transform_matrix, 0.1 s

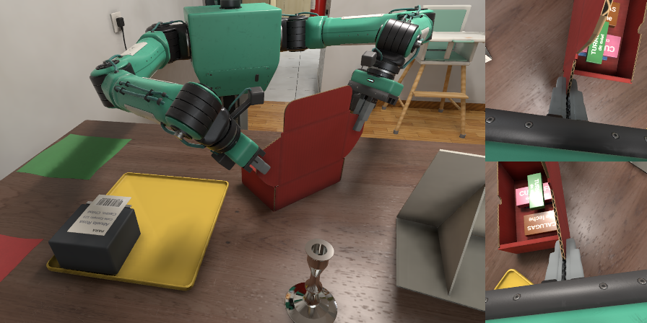R 743 -84 144, -21 62 -76, 95 32 -1, 2. L 653 180 161, 13 -39 -91, -95 -32 1, 2. Base. Camera 1264 -242 504, -82 18 -54, 23 97 -2
right matrix: -0.235 0.949 -0.212 0.743 0.719 0.316 0.619 -0.084 0.654 -0.008 -0.756 0.144; gripper: 0.002
left matrix: 0.294 -0.947 0.125 0.653 -0.865 -0.320 -0.387 0.180 0.407 0.005 -0.913 0.161; gripper: 0.002
base: 0.000 0.000 0.000

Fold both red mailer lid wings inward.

right matrix: -0.209 0.959 -0.192 0.741 0.727 0.283 0.625 -0.084 0.654 -0.009 -0.756 0.144; gripper: 0.000
left matrix: 0.321 -0.936 0.146 0.652 -0.853 -0.353 -0.384 0.180 0.411 -0.001 -0.912 0.161; gripper: 0.000
